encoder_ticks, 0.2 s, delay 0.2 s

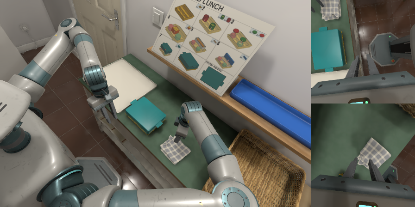R joints 118 48 -119 110 -75 78 -57, 568 -288 65, 1 -1 -100, -92 -38 0, 44. L joints 108 25 -84 136 105 -75 23, 363 2 131, 0 -24 -97, -100 -1 0, 28. Torso joints 543. Base. Camera 171 -380 825, 49 34 -80, 69 -72 11
3395,2595,696,3298,1192,2931,1400,44,3271,2332,1096,3593,3248,1195,2304,28,543,0,0,2048

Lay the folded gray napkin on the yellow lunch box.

3452,2663,678,3420,1180,2936,1651,43,3271,2332,1096,3593,3247,1195,2304,28,543,0,0,2048
